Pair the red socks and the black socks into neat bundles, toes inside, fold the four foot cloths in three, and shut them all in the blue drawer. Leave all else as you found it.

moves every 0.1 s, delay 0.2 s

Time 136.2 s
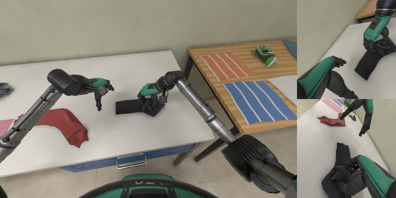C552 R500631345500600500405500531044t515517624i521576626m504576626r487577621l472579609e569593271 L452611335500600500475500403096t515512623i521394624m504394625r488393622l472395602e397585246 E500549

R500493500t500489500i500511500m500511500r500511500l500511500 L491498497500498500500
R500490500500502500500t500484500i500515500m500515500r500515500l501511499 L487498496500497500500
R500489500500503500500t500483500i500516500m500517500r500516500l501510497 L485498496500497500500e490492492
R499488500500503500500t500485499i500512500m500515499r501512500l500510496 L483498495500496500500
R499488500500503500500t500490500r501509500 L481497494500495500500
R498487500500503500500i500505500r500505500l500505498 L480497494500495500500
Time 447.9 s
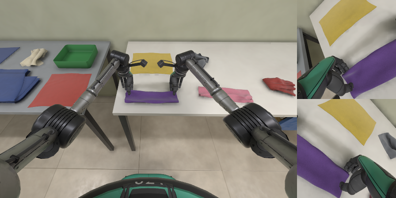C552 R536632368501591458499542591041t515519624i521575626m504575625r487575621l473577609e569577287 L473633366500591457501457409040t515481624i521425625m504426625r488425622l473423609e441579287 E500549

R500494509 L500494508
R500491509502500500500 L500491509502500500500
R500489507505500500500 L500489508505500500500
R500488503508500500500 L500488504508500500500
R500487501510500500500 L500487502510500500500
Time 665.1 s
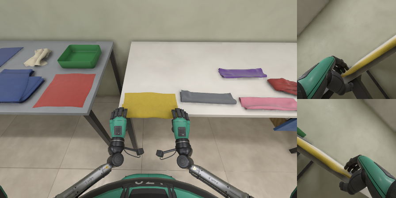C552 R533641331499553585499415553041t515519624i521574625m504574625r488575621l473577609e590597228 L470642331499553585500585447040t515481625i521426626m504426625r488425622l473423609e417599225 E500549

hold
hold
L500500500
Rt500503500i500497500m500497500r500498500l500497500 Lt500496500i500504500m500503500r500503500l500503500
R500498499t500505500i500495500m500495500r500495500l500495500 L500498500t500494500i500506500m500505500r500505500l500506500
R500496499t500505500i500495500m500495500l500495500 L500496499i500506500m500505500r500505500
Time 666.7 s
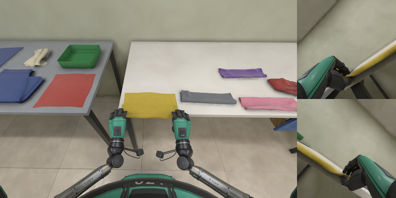C552 R534637330499550586499413550010t515533625i521556626m504558625r488561621l473561609e592596227 L470638330499550586500586450006t515465625i521446626m504442625r488442622l473439609e415599223 E500549

Rt500505500i500493499m500495500r500496500l500496500 Lt499493500m500505500r500505500l500504500
Rt500505500m500495500r500496500l500495500 Li499503499m500506499r500505500l500504500
Rt500507499m500494499r500495500l500495500 Lt500495498m500507499r500505500l500504500
Rt501511497i499493498m500496498r500493500l500494500 Lt501487496i499506498m500504498r500504500l500506500
Rt502527490i498485494m500492496r500493500 Lt503471489i499514494m501507496l500505500
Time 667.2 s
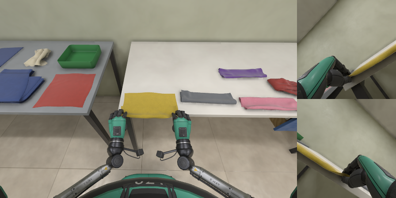C552 R534636330499550587499413550000t515536626i522550626m504551627r488554621l473553609e592596227 L470638330499550587500587450000t515463627i521449626m504447627r488450622l473446609e415599224 E500549

Rt505539480i497478489m501489493l500497500 Lt505458480i498521490m501510494
Rt505542477i496476488m501487493 Lt506455476i496523488m501513493
Rt505542477
hold
L500500500
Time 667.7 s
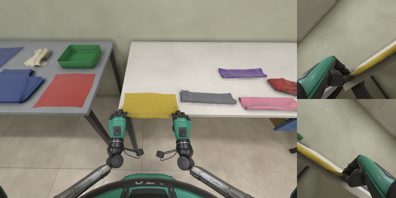C552 R534636330499550587499413550000t516538625i522551626m508551626r488547621l473549609e592596227 L470638330499550587500587450000t515458625i522448626m502451624r488453622l473451609e415599224 E500549

Lm503508495
L500499500
R500497501498500500500 L500497501498500500500
R500494501495500500500 L500494502495500500500m501509495
R501491502493500500500 L500492502493500500500
R501490502493500500500 L500490503493500500500
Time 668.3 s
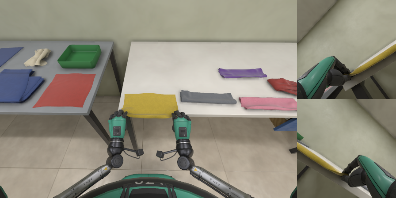C552 R534635330499553585499415553000t516538625i522551626m509551626r488547621l473549609e593596226 L470637330499553585500585447000t516458625i523447626m504451625r488453622l473451609e414598222 E500549

R501489503492500500500 L500490503492500500500
R500490503491500500500i496475487 L500489504491500500500
R500489504490500500500 L500489505490500500500
R500489505490500500500 L500489505490500500500
R500489506489500500500 L500488507489500500500
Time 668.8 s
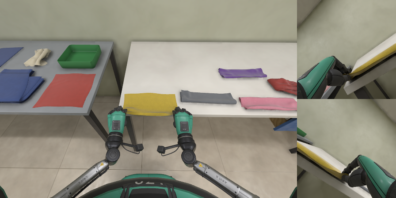C552 R534631331499564577499423564000t516538625i522551626m509551626r488547621l473549609e595594224 L470632331499564577500577436000t516458625i523447626m503451625r488453622l473451609e414598219 E500549

R500489508488500500500 L500488508488499500500
R500489509487500500500 L500489509488500500500
R500489510487500499500 L500490509487500500500
R500491510487500499500 L500491510486500500500
R500492511486500500500 L500492510486500500500
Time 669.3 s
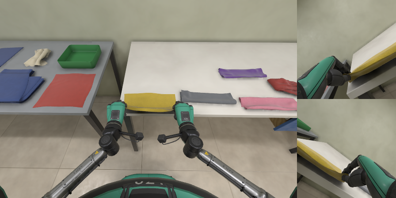C552 R534626335499579562500438579000t516539625i522551626m509552627r488547621l473549609e597593228 L470627335499578562501562422000t516457625i523447626m503451625r488453622l473451609e414598223 E500549

R500493511485500500500 L500493511486500500500
R500493512485500500500 L500493511485500499500
R500494512485500500500 L500493512485500499500
R500494513485500500500 L501494513485501500500
R499495513485500500500 L501495513485501500500
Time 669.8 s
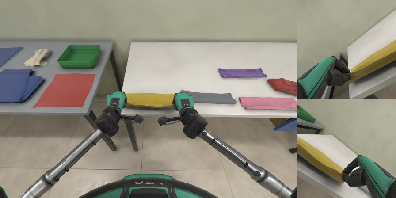C552 R534623340500592540499460592000t516539625i522551626m509552627r488547621l473549609e597593241 L470624340500592540501540408000t516457625i523447627m503451625r488453622l473451609e414598236 E500549

R500496513486500500500 L500495514485500500500
R500498514486500500500 L500497514485500500500
R500498514486500500500 L500498514486500500500
R500499515486500500500 L500499514486500500500
R500501515486500500500e489493529 L500500515486500500500
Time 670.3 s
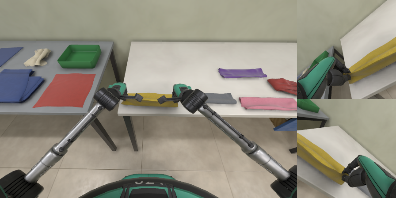C552 R534621347500599512499488599000t515539625i522551626m509552627r488547621l473549609e592592255 L470623347500599512501512401000t516456625i523446627m503451625r488453622l473451609e418597252 E500549

R500503515486500500500 L500502515487500500500
R500503515487500500500 L500503515487500500500i495527487
R500504515487500500500 L501504514487500499500
R500504514488500500500 L500504514488500499500
R500505514489500500500 L500505514489500500500
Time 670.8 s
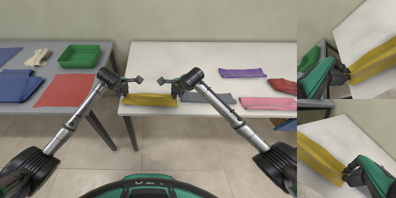C552 R533623353500599489499511599000t515539625i522551626m509552627r488547621l473549609e585588268 L470624353500599489501489401000t516456625i523446627m503451625r488453622l473451609e425593266 E500549

R500506514490500500500 L500506513490500500500
R500508513490500500500 L501508512490500500500
R500510512491500500500 L500509511491500500500
R500510511492500499500 L500510511492500500500
R500510510493500499500 L500511511493500500500
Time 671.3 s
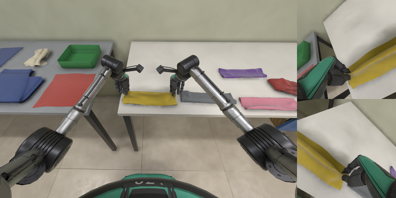C552 R533626359500595469499531595000t515539625i522551626m509553627r488547621l473549609e576584279 L470628359501595469501469405000t516456625i523446627m503451625r488453622l473451609e432587277 E500549

R500509509494500500500 L500509509494500500500
R500508507495500500500 L500507507495500500500
R500505504497500500500 L500504504497500500500
hold
hold
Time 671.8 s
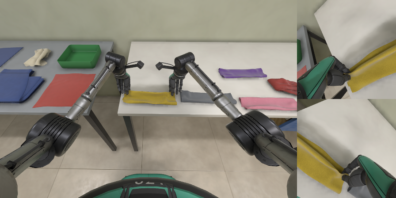C552 R533631363500591458499542591000t515539625i522551626m509553627r488547621l473549609e570580285 L470632363501591458501458409000t516456625i523446627m503451625r488453622l473451609e438582284 E500549

hold
hold
hold
hold
hold
hold
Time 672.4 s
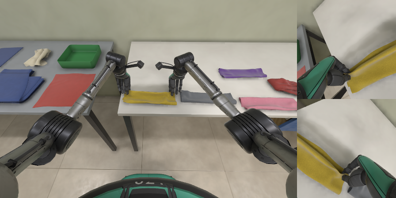C552 R533632363500591458499542591000t515539625i522551626m509553627r488547621l473549609e570580285 L470633364501591458501458409000t516456625i523446627m503451625r488453622l473451609e438582284 E500549

hold
hold
L500500500
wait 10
Rt504532483i497481491m496489493r499504501l499504501 Lt504469484i496521491m502504497r499496500l499497501
R500499501t501509495i499502499m496503497r499515501l497513502 Lt501494495i498502498m501491500r499486501l497489502
Rt500486499i499517500m497518498r499527502l499523501 Lt499519500i499485499m500479501r500477501l499477501
Rt501478501i500520500m498516500r500518500l501521499 Lt499526500i499481499m500481500r500478500l500479500
Rt500476502i499519499m499515500r501508498l502511499 Lt500527501i498480498m501482500r501487499l502488499
Rt500489501i500509499m499508500r501505498l501507499 Lt500512500i499491499m501492500r501494499l501493499
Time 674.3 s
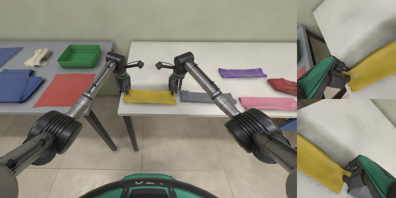C552 R533631364500591458499542591022t515529624i521566626m505567625r487570623l471570611e570580285 L470633364501591458501458409022t515470624i522434626m503433625r487431623l471430611e438582284 E500549

Rt500498500 Lt500503500i499498500m500497501l501496499
Lt500499500r500499500
Li500501500
Li500501500
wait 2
R501500500
hold
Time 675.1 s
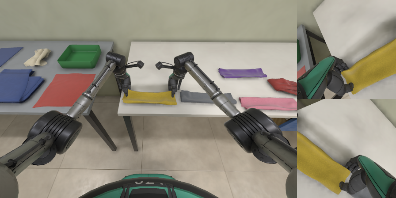C552 R533631364500591458499542591041t515519625i521575625m504575625r488575621l472577610e570580285 L470633364501591458501458409040t515481624i521426626m504426626r488425622l473423609e438582284 E500549

R500500501
hold
hold
R500499501
hold
hold
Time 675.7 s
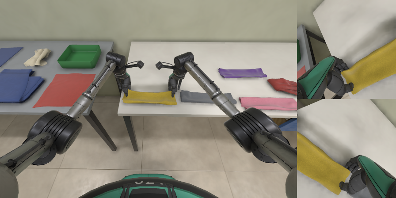C552 R533632364500591458499542591041t515519625i521575625m504575625r488575621l472577610e570580285 L470633364501591458501458409040t515481624i521426626m504426626r488425622l473423609e438582284 E500549

hold
R500496505502500500500 L500496505502500500500
R500492510504500500500 L500491509504500500500
R500487510507500500500 L500486510507500500500
R500484508509500500500 L500483508509500501500e488500498
R500482504511500500500 L500482505511500501500e484502495
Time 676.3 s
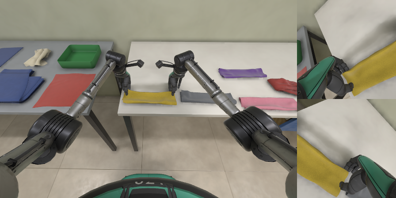C552 R533629367500592461499539592041t515519625i521575625m504575625r488575621l472577610e570579286 L470630366501592461501461408040t515481624i521426626m504426626r488425622l473423609e437582284 E500549

R500481503512500500500 L500481503512500500500
R499481501512500500500 L501481502512500499500
R500482501511500500500 L501482501511500500500
R500485500509500500500 L500485501509500500500
R500488500507500500500 L500488500507500500500
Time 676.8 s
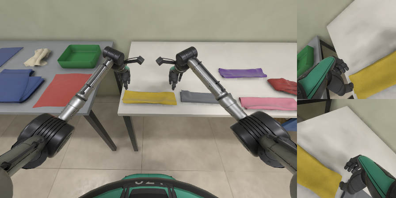C552 R533620370501598481499519598041t515519625i521575625m504575625r488575621l472577610e576582282 L470621369500598481501481402040t515481624i521426626m504426626r488425622l473423609e431584281 E500549

R500493500504500501500 L500493500504500500500
hold
R500499500500500500500
hold
hold
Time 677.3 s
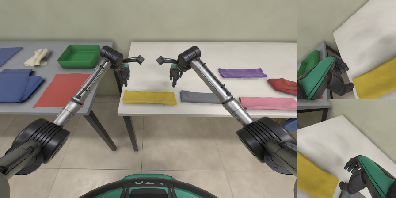C552 R533616370500599490499510599041t515519625i521575625m504575625r488575621l472577610e578583280 L470617370500599490501490401040t515481624i521426626m504426626r488425622l473423609e429585279 E500549

B500497500
B500492500
B499487500
B499481500
B499475500
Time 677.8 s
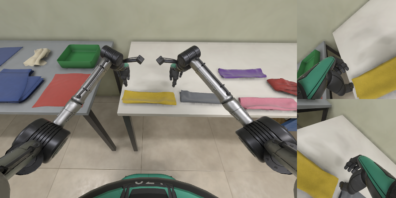C552 R533616370501599490499510599041t515519625i521575625m504575625r488575621l472577610e578583280 L470617370500599489501489401040t515481624i521426626m504426626r488425622l473423609e430585279 E500549

B500470500
B499465500
B499460500
B499455500
B499451499
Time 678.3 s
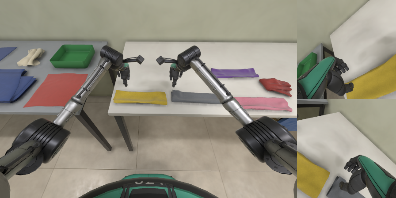C552 R533616370500599489499511599041t515519625i521575625m504575625r488575621l472577610e578582280 L470617370500599489501489401040t515481624i521426626m504426626r488425622l473423609e430585279 E500549

B498448499
B498445500
B498441500
B499438500
B499437499
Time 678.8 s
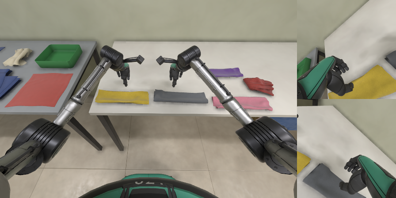C552 R533616370500599490499510599041t515519625i521575625m504575625r488575621l472577610e581583280 L470617370500599489501489401040t515481624i521426626m504426626r488425622l473423609e433585279 E500549

B498436499
B498435500
B498434500
B498434500
B498435500
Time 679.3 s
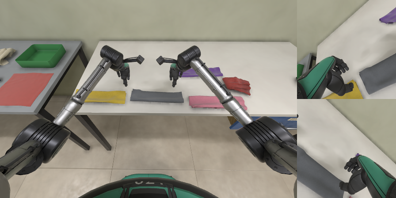C552 R533616370500599490499510599041t515519625i521575625m504575625r488575621l472577610e581583280 L470617370500599489501489401040t515481624i521426626m504426626r488425622l473423609e433585279 E500549

B498436500
B498437499
B499440499
B499443500
B498445500
